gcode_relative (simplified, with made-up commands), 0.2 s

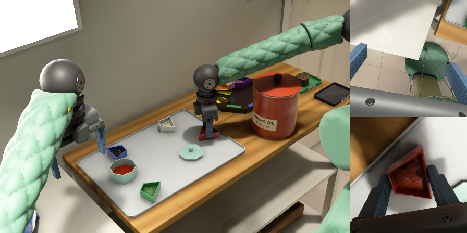R 739 -193 32, -1 0 -100, -85 53 0, 51. L 584 365 319, 0 0 -100, 0 -100 0, 110. Camera -181 707 982, 64 -52 -57, -66 -75 -5

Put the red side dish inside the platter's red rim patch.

T1 G91 G1 X-0.3 Y0.3 Z0.6 A0.0 B0.0 C0.0 S42.1
